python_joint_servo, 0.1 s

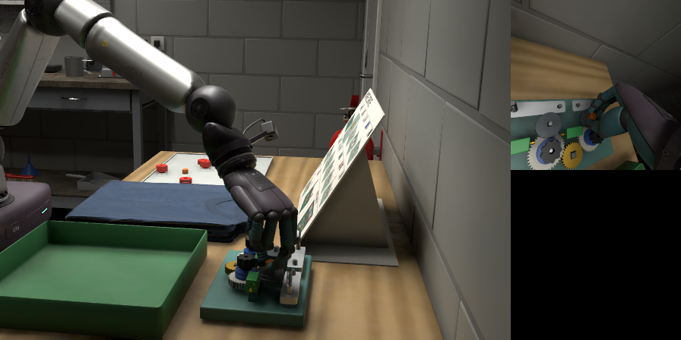R joints 17 40 -7 76 -11 30 24, 664 -250 72, 0 0 -100, 80 -60 0, 9, tips 15 33 125, 25 57 126, 6 57 126, -10 43 56, -22 42 51. Torso joints 566. Base. Camera 733 -1094 412, -11 97 -24, 99 11 2
arm.servo_j([0.296, 0.693, -0.114, 1.322, -0.196, 0.515, 0.425])
arm.gripper.move(0.009)
arm.move_thumb(0.015, 0.033, 0.125)
arm.move_index(0.025, 0.057, 0.126)
arm.move_middle(0.006, 0.057, 0.126)
arm.move_ring(-0.010, 0.043, 0.056)
arm.move_little(-0.022, 0.042, 0.051)
torso.move(0.566)
base.move(0.000, 0.000, 0.000)

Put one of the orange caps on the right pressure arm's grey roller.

arm.servo_j([0.296, 0.681, -0.111, 1.312, -0.194, 0.538, 0.420])
arm.gripper.move(0.017)
arm.move_thumb(0.015, 0.028, 0.124)
arm.move_index(0.024, 0.063, 0.125)
arm.move_middle(0.006, 0.063, 0.125)
arm.move_ring(-0.010, 0.042, 0.057)
arm.move_little(-0.021, 0.042, 0.051)
